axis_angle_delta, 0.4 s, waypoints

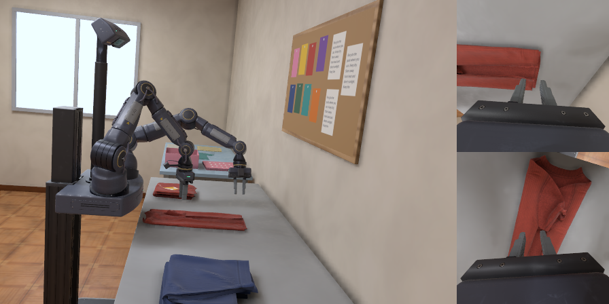R 369 -17 132, 0 0 -100, -34 94 0, 30. L 649 99 138, 5 -33 -94, 100 1 5, 29. Base. Camera 371 -1739 642, 11 98 -16, 99 -9 10

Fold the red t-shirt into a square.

right position: 0.0 0.0 0.0; rotation: 0.09 -0.06 -0.99 0.8; gripper: 3.1
left position: -0.6 2.8 -0.7; rotation: 0.93 0.37 0.00 7.5
